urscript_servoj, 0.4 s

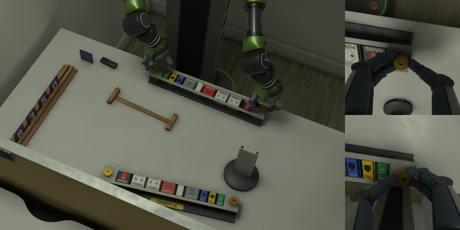R joints -26 -16 84 44 -62 90, 284 -47 62, -1 0 -100, 13 -99 0, 17, tips 0 -17 144, 12 16 146, -12 18 145. L joints 17 -13 82 -43 -61 -91, 334 365 62, 0 0 -100, 7 100 0, 17, tips 0 17 144, 12 -17 146, -12 -17 146. Torso joints 825. Base. Camera 1397 302 1543, -53 -13 -84, -30 95 4
servoj([-0.4515, -0.2788, 1.4745, 0.7636, -1.0857, 1.5665]) # right
rq_move(221) # right
set_thumb([0.000, -0.017, 0.144]) # right
set_index([0.012, 0.016, 0.146]) # right
set_middle([-0.012, 0.018, 0.145]) # right
servoj([0.2894, -0.2274, 1.4357, -0.7532, -1.0663, -1.5963]) # left
rq_move(221) # left
set_thumb([0.000, 0.017, 0.144]) # left
set_index([0.012, -0.017, 0.146]) # left
set_middle([-0.012, -0.017, 0.146]) # left
set_torso([0.825])
set_base([0.000, 0.000, 0.0000])

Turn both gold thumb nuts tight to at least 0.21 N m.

servoj([-0.4523, -0.2901, 1.4843, 0.7664, -1.0473, 1.6020]) # right
rq_move(251) # right
set_thumb([0.000, 0.007, 0.132]) # right
set_index([0.012, -0.003, 0.138]) # right
set_middle([-0.012, -0.003, 0.137]) # right
servoj([0.2881, -0.2392, 1.4446, -0.7615, -1.0319, -1.6236]) # left
rq_move(251) # left
set_thumb([0.000, -0.006, 0.133]) # left
set_index([0.012, 0.001, 0.139]) # left
set_middle([-0.012, 0.003, 0.138]) # left
set_base([0.000, 0.000, 0.0001])
